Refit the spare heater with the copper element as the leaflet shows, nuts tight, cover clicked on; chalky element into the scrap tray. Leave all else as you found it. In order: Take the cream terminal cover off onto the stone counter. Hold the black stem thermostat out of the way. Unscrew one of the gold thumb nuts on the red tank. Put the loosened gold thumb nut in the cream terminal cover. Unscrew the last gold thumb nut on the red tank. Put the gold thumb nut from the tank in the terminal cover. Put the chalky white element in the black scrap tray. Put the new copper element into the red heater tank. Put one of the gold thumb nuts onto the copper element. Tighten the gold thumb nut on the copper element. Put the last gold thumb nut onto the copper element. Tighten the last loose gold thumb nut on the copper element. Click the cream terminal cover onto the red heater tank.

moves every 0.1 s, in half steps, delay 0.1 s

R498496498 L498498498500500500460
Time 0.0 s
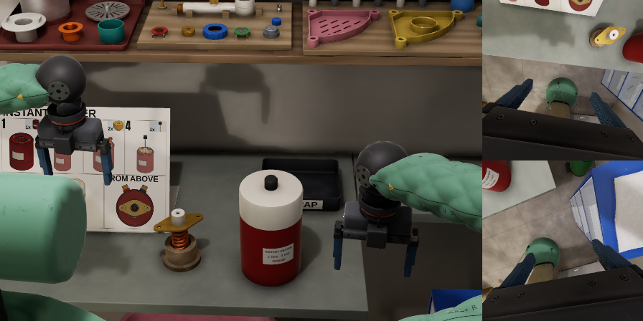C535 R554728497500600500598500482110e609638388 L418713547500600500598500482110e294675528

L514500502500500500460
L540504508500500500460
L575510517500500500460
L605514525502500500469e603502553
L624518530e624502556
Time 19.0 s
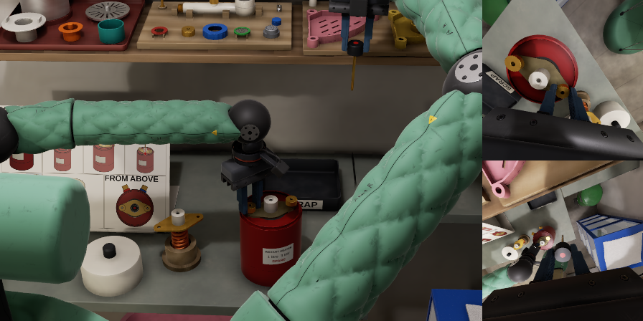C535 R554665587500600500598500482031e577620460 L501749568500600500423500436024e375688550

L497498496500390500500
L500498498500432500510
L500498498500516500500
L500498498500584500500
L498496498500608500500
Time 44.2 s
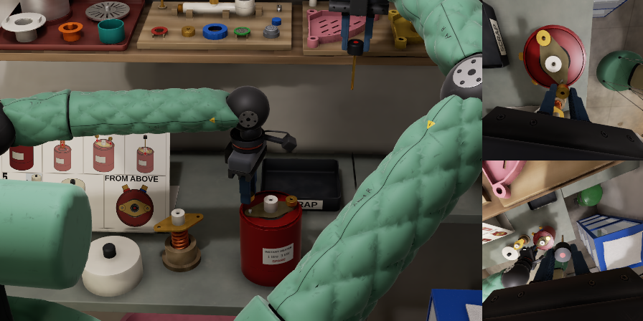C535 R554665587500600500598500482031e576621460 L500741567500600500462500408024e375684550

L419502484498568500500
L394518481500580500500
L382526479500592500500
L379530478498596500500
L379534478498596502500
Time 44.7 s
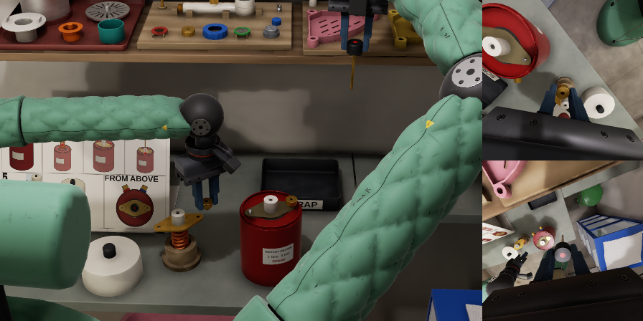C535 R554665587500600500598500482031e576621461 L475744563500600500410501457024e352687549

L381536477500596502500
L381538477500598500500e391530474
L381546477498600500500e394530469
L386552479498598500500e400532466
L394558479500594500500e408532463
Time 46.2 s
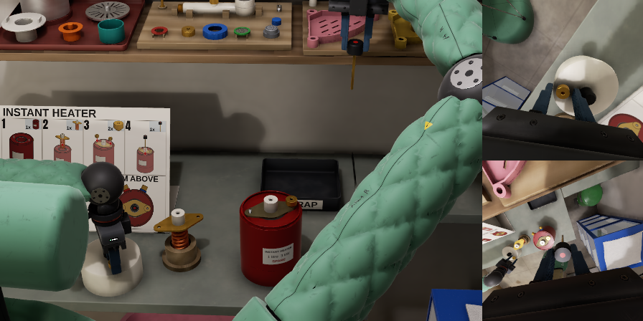C535 R554665586500600500598500482031e576622460 L427776554500600500466500594038e303704535

hold
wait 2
L500496500
L502496500
L500498498
hold
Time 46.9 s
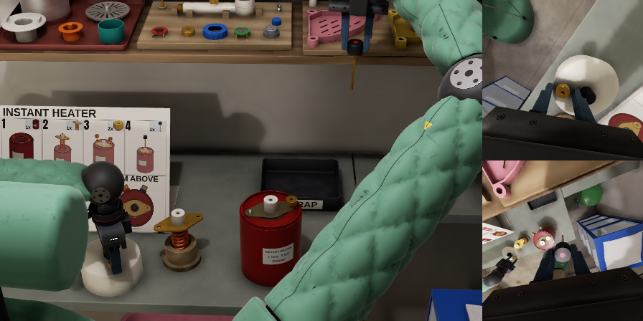C535 R554665586500600500598500482031e576622461 L428776555500600500466500594038e304704535

hold
L500478498500516500500
L506458499500536500496
L525434504500562500500e529468516
L546422507500582500500e552458527
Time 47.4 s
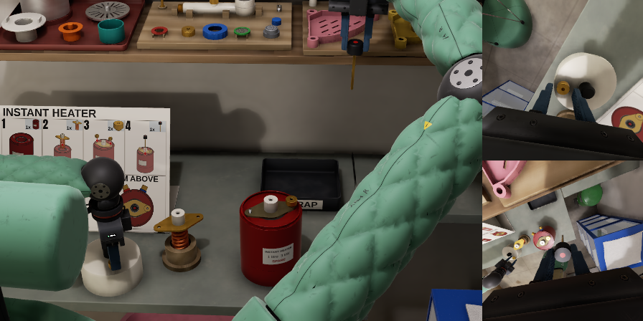C535 R554665587500600500598500482031e576622461 L428772555500600500478500598034e304702535

L572422511500594500500e578462535
Re489502524 L595428516500602500500e597472540
L606440519500604500500e611480540
L610452520500604500500e614484535
L612456520500604498500
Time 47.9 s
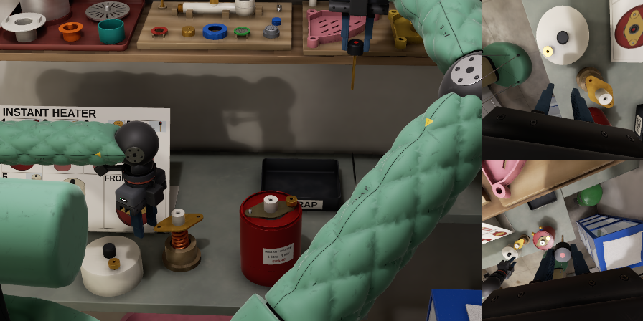C535 R554665587500600500598500482031e576621461 L449754559499600499560501580034e324692543

L612458518500604498500
L612458520502602498500
L616462519502606498500
L616470519502606500500
L616480519502602500500
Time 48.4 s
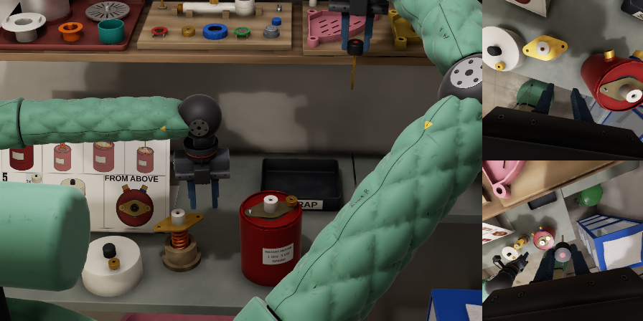C535 R554665586500600500598500482031e576622460 L480743565500600499600500494034e355688550

L618486521500602498500e635504498
L612492522500598498500
L608494518502594498500
L599498515502588500500
L569498512502564500500
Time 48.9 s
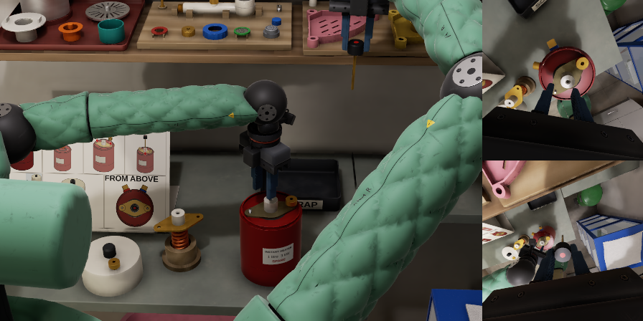C535 R554665587500600500598500482031e576621460 L515740571500600499549499413034e392687548

L537498507502536498500e559524489
L511496504502514498500e527526494
Le518520495
hold
hold
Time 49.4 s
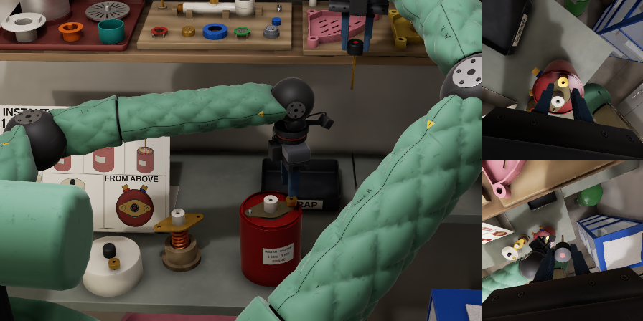C535 R554665587500600500598500482031e576621460 L522740573500600500526500404034e398690546

hold
hold
hold
L495498497
hold
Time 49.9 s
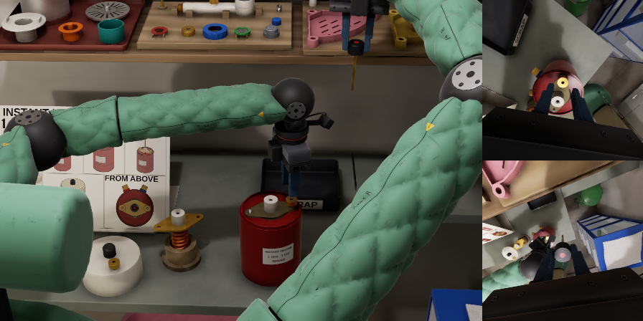C535 R554665586500600500598500482031e576622460 L523740573500600500527500404034e398690546

hold
hold
L498496498
L500504498500496500500
L502520500500488500500
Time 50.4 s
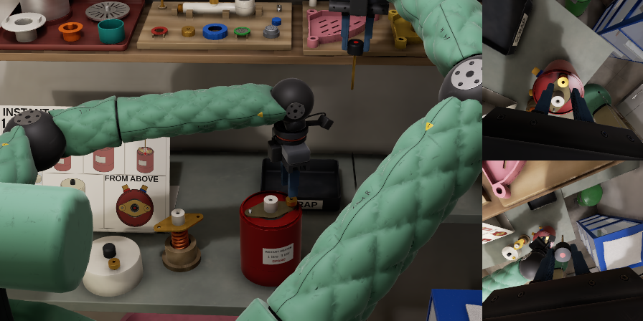C535 R554665586500600500598500482031e576622460 L522741573500600500527500404034e398690546

L504534501500486500500
L502540502
L500534498500496500500
L497514496
L497500496502500498500
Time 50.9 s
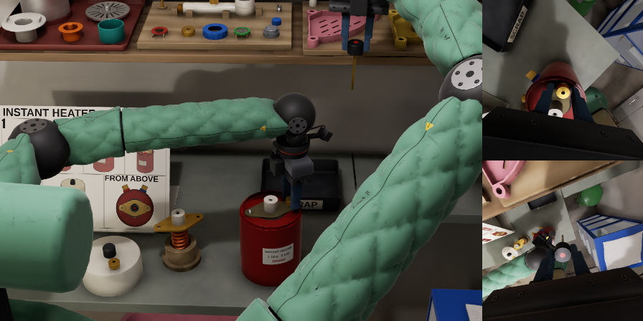C535 R554665587500600500598500482031e576622460 L523750573499600499535500406034e399694546

hold
L498496498500500500466
hold
L498496498
hold
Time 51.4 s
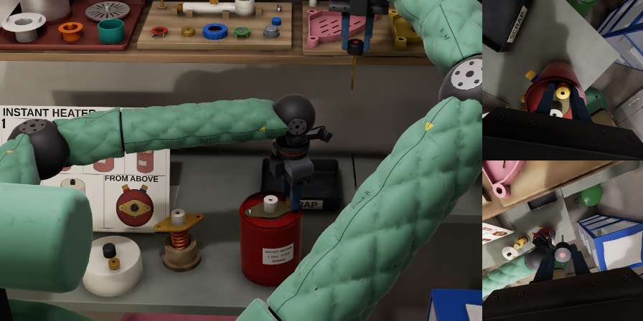C535 R554665586500600500598500482031e576622460 L523750573500600500534500406024e399695546

hold
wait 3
L498496498500456500500
L496496499500410500500
L496496499500390500500
L496496499500392500500
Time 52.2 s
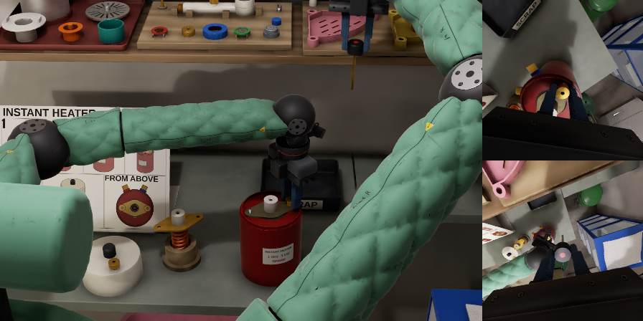C535 R554665586500600500598500482031e576622460 L523750573500600500563500422024e399695546

L496496499500392500500
L496496499500390500500
L496496499500392500500
L496496499500390500500
L496496499500388500500
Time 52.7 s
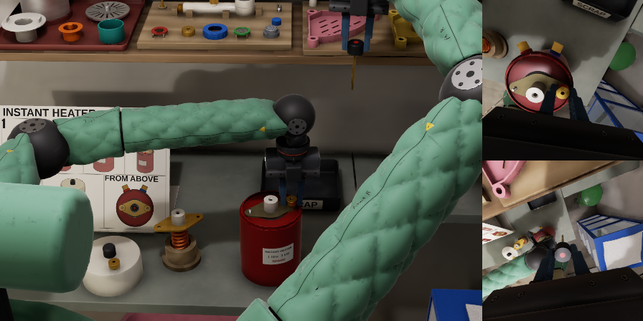C535 R554665586500600500598500482031e576622460 L524750573500600500599500512024e399694546

L496496499500392500500
L495496497500388500500
L495496497500392500500
L495496497500392500500
L495496497500390500500
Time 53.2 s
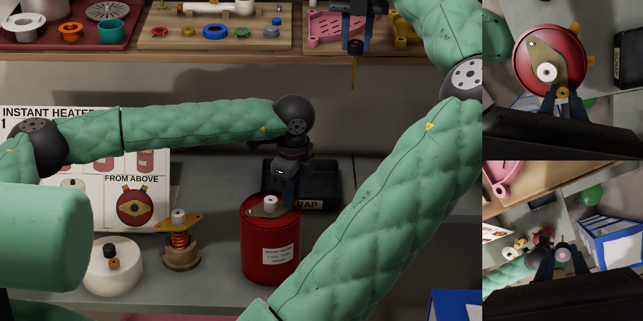C535 R554665587500600500598500482031e576622460 L524750573500600500541500591024e399694546

L495496497500390500500
L495496497500390500500
L495496497500390500500
L495496497500392500500
L495496497498392500500
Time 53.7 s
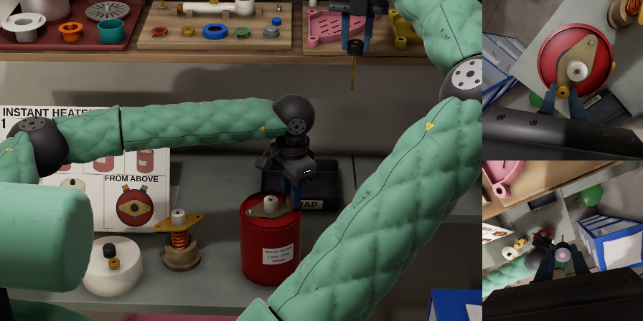C535 R554665587500600500598500482031e576622460 L524750573501600500444500583024e398693546

L495496497498390500500
L497496496500390500500
L497496496500390500500
L497496496498392500500
L497496496498390500500
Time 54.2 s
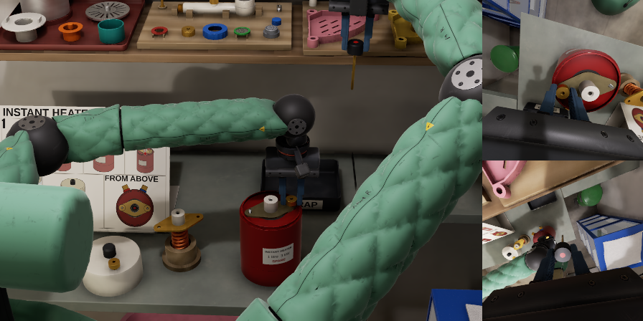C535 R554665587500600500598500482031e576622460 L524750573500600500400500496024e399693546

L498496498500392500500
L498496498500388500500
L498496498500390500500
L498496498500392500500
L498496498500434500510
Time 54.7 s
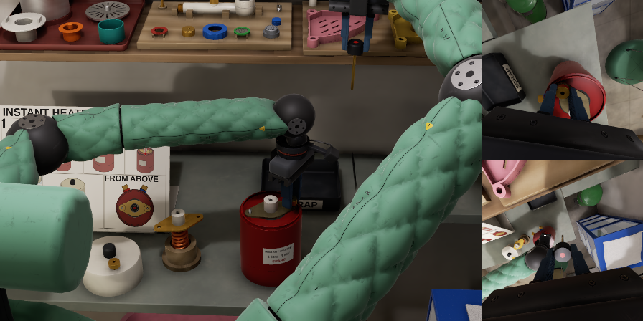C535 R554665586500600500598500482031e576622460 L523750573500600500453500412024e399692546

L498496498500518500500
L498496498500584500500
L498496498500608500500
L497496496500610500500
L497496496500608500500
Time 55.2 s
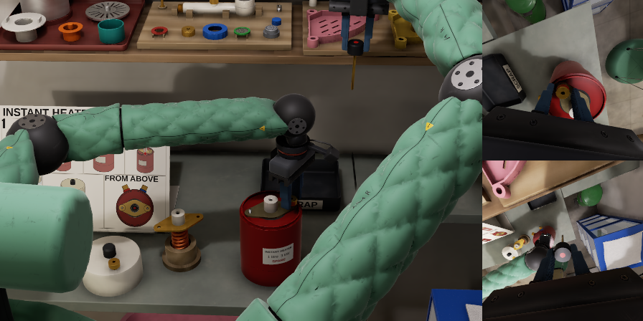C535 R554665587500600500598500482031e576622460 L524749573500600500435500424034e399692546

L498496498500608500500
L498498498500610500500
L497498496500608500500
L497496496500608500500
L496496499500610500500
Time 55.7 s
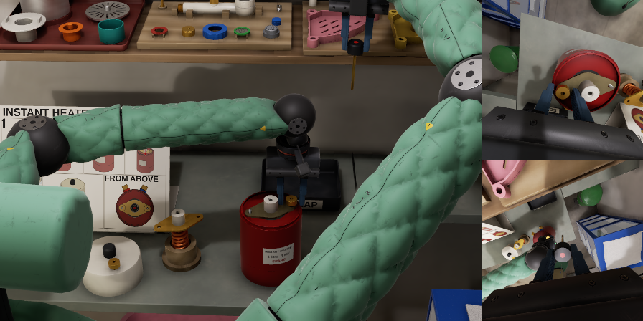C535 R554665586500600500598500482031e576622460 L524750573500600500401500516034e399693546

L496496499500608498500
L497498496500610498500
L497498496502608500500
L498496498502610500500
L498494498500610500500
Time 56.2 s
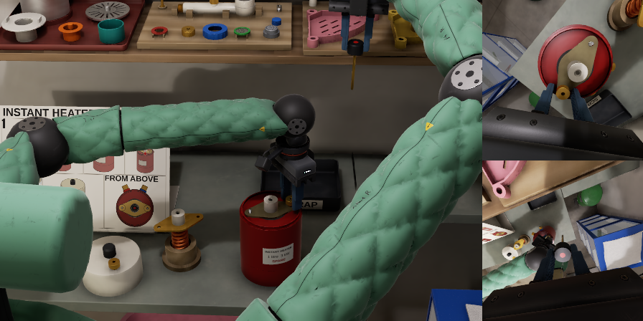C535 R554665587500600500598500482031e576622460 L523750573500600500461500592034e399693546

L496496499500610500500
L496498499500608500500
L496496499500608500500
L498496498500610500500
L498496498500612500500
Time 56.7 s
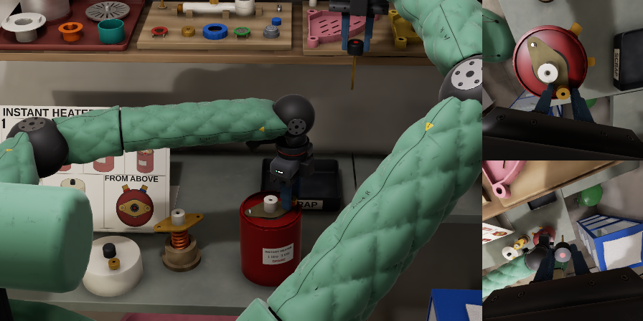C535 R554665587500600500598500482031e576622460 L523750573500600500558500581034e399694546

L498496498500608500500
L498496498500606500500
L498496498500610500500
L498496498500608500500
L498496498500612500500
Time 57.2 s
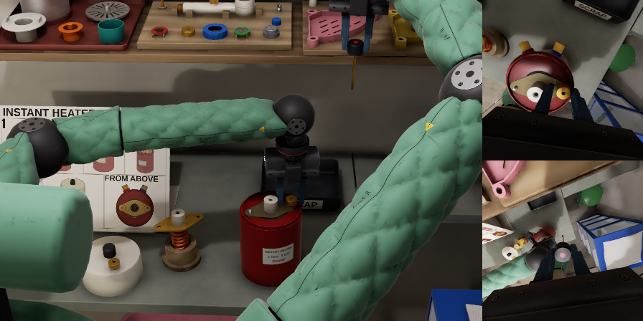C535 R554665586500600500598500482031e576622460 L523750573500600500600500493034e399694546

L498496498500602500466
L498496498500566500500
L498496498500522500500
hold
hold
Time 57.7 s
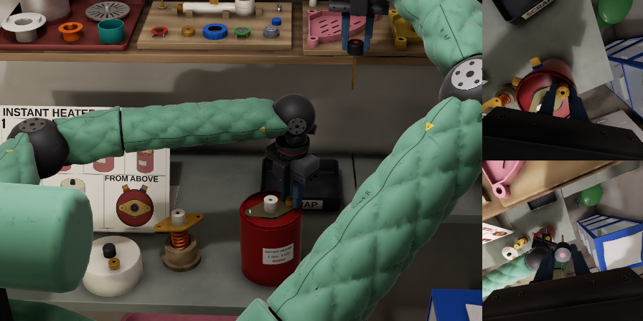C535 R554665586500600500598500482031e576622460 L523749573500600500571500430024e399694546

hold
L498496498500454500500
L498496498500408500500
L496496499500392500500
L496496499500392500500
L496496499500388500500
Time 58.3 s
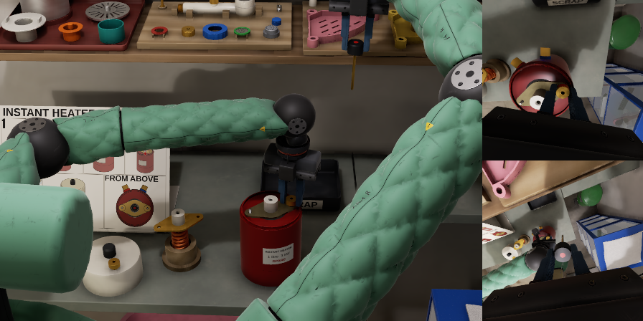C535 R554665586500600500598500482031e576622460 L524749573500600500597500475024e399694546

L496496499500390500500
L496496499500388500500
L496496499500390500500
L495496497500388500500
L495496497500390500500
